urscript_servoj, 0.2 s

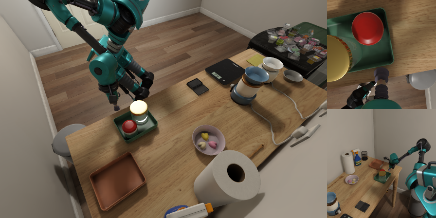R joints 73 141 -82 132 87 -39 -137, 155 -573 855, 14 -22 -97, -68 -73 7, 40. Torso joints 335. Camera 394 -907 1357, -8 60 -80, 98 18 3
servoj([1.2729, 2.4602, -1.4379, 2.2988, 1.5134, -0.6812, -2.3832])
rq_move(0)
set_torso([0.335])

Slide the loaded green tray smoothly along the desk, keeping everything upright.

servoj([1.3669, 2.5549, -1.4363, 2.3876, 1.4033, -0.7278, -2.3171])
